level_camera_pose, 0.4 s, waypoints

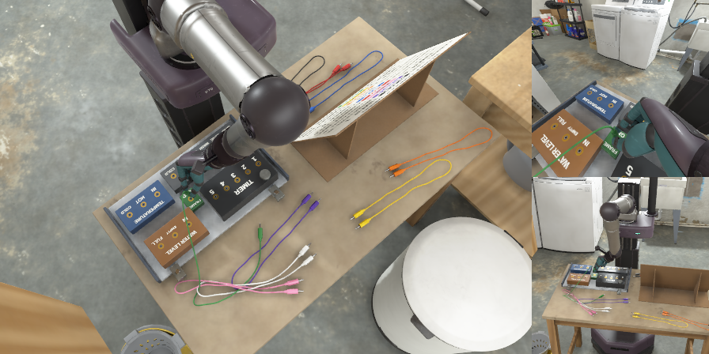R -251 1087 420, -23 85 -48, -82 10 57, 1, tips 13 33 125, 16 54 126, 6 44 65, -10 42 58, -21 41 53. Base. Camera 1149, -5 92 38, 100 5 0
R437772355477585452418510557001t500500500i500500500m500500500r500500500l500500500 B500500500

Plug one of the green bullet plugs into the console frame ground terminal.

R438770355477585452418510557000t502512497i501493498m500499502r500500501
